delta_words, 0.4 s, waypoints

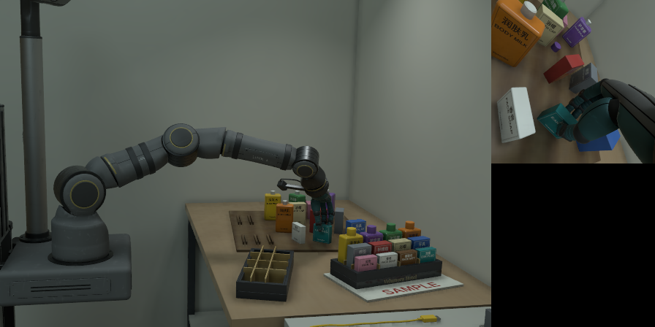R 217 416 1557, 8 100 -3, 54 -2 84, 20, tips 13 23 105, 18 55 106, 4 57 105. Base. Camera 470, 0 16 99, 100 -2 0

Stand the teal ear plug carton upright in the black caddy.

R right 0 close 20t500505499i500495499m500494500 B500500500
